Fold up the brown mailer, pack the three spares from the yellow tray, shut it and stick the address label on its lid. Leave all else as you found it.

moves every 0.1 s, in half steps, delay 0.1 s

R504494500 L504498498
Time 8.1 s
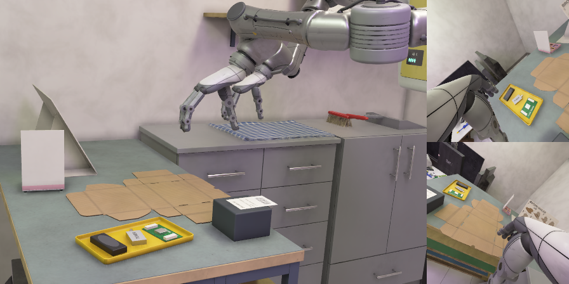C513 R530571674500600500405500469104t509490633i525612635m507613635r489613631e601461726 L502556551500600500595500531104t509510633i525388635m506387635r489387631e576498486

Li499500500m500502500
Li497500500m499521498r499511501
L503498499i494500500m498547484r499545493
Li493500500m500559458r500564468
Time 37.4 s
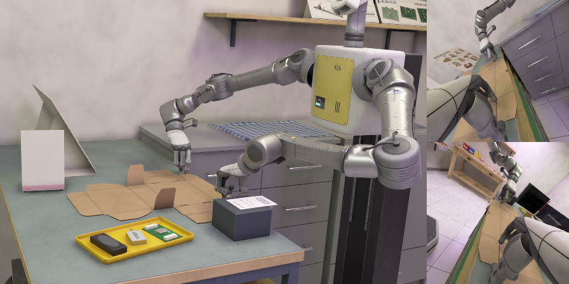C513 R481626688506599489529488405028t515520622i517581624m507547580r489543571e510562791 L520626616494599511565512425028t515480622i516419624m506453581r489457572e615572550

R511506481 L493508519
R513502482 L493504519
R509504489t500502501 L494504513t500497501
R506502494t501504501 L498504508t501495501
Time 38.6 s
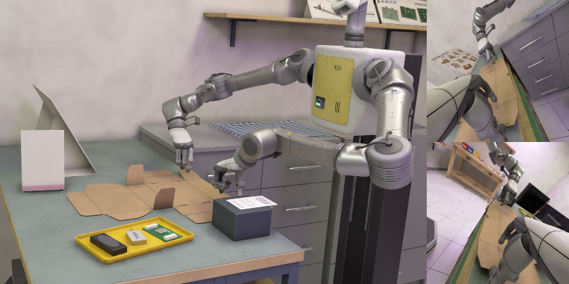C513 R483622684505599490528489405034t514514624i517581624m507547580r489543571e509561789 L518622620495599510565511424033t514485624i516419624m506453581r489457572e611572551

R522470464493504496500t503516497 L483470536508496502500t503483496
R523478462489508491500t503518498 L480478540513492506500t503481497
R522488460484510488500t503520498 L480488540517488506500t504479497
R522502460481512486500t503517499 L478502540522486506500t503482499
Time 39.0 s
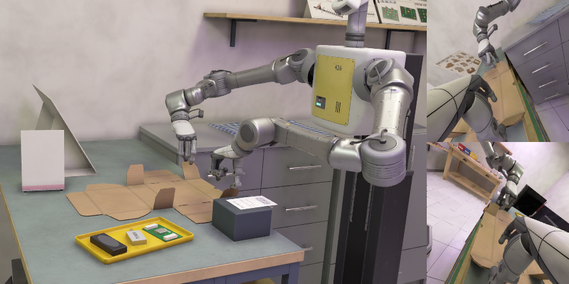C513 R486614678507599487525486404032t514516620i517581624m507547580r489543571e507558788 L514614625493599513566514427031t514484620i516419624m506453581r489457572e607572552

R520510460481514486500t501508502 L476510539523486509500
R518510462482514487500t500498503 L478510536521486508500t499502503
R520508463482514487500t499496503 L481510535521486508500t499505503
R520512468482514487500t499494502 L485514533519486507500t499507503
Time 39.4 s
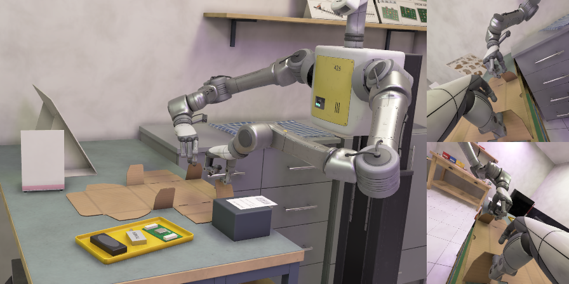C513 R490614669515596475515473405015t517533620i517581624m507547580r489543571e509564786 L509614634487596526572527436014t517467619i516419624m506453581r489457572e607581557

R518520471484512488500t499493502 L487520529519486507500t499508502
R514524478487510490500t499492501 L489522522516488505500t499508501
R510522483491508492500t499493501 L492524516514492504500t499507501
R506516490494506494500t499494500 L495516509508494502500t499506500
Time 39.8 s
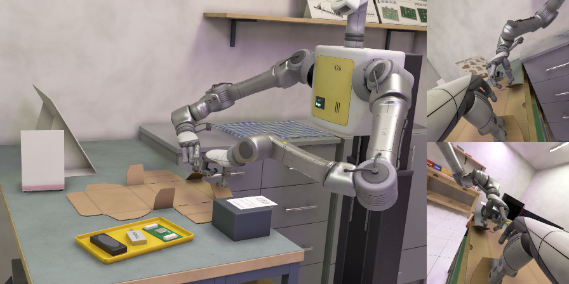C513 R493618662520591463504462408022t515525622i517581624m507547580r489543571e512572785 L506618640481591537576537447023t515475622i516419624m506453581r489457572e609592564

Rt499495500 L500506504501498503500t499505500
R500480507506496506500 L508480495491506499500
R496456518514488516500 L513456487482512496500
R491448530517484518500 L520448475477514495500
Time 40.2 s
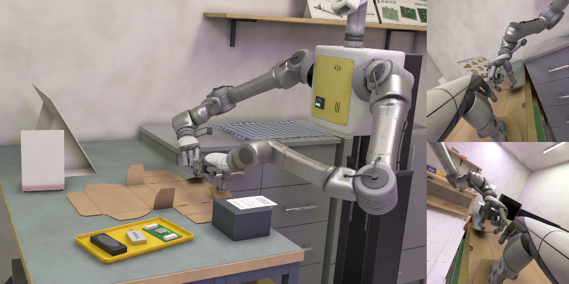C513 R494619661521590462502461408029t514519623i517581624m507547580r489543571e512573785 L505619641480591538576538448029t514481622i516419624m506453581r489457572e610593565

R488456539517484515500t500501500i500498500e479440511 L529454468477516495500t500499500i500502500
R486468550516486517500t501505500i501494500 L537468459477514495500t501494500i501506500
R485480559514488520500t501509500i501491500 L544480454478512498500t501491500i501509500
R486492569513488522500t502511500i501495500 L550494449477512500500t502489500i501505500
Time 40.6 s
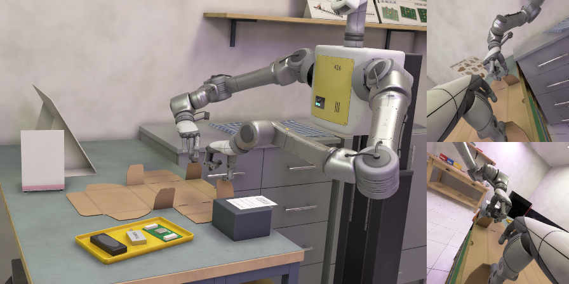C513 R491610670513596475516473405027t515519623i517579624m507547580r489543571e508561788 L510610634486596524572527435027t515480622i517421624m506453581r489457572e607579556

R486504569512488519500i500495500 L551504451477512500500t502491500i501505500
R494520541507492511500 L531518472484508500500t501496500i501504500
R501534510t500501499i500497499 L510534495i500503499
R504540493t500507498i501492497m500500498r500500498 L499542506t500493498i501509497m500500497r500500498
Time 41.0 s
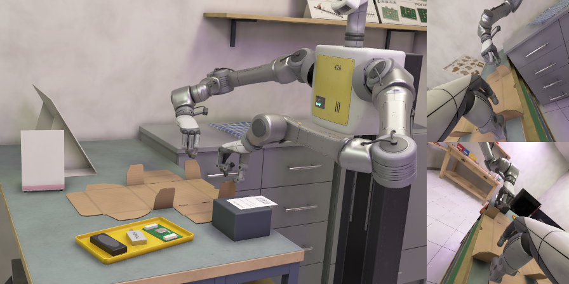C513 R488611682502598483526483405013t516530623i518572624m507547580r489543571e511556795 L519611624486599510566517427012t516469622i518428624m507453581r489457572e613571550

R505538491t500502499i500498499m500501500r500500501 L496538507t500498499i500502499m500500499r500500499
R505522496t500505499i501495499m500500498r500500499 L499522506t500494499i500505499m500500498r500500498
Rt500498501i500503502m500500501r500500501 Lt499503501i499497502m500500502r500500501
hold
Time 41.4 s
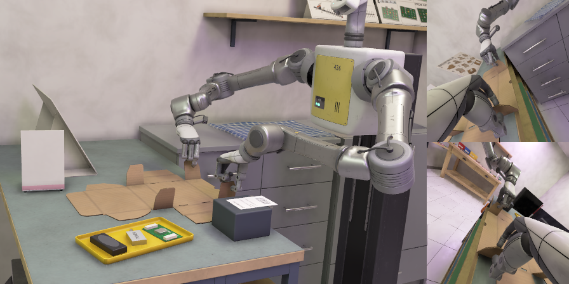C513 R488619681502599483526483405007t517534621i518567623m507547579r489543571e511561793 L518619625487599510566516427005t517465621i518433622m507453578r489457570e613576552

Ri499503501
R503500499 L502500501i500499500
R502506497 L499504502502500501500
R503510495502502501500 L499508502
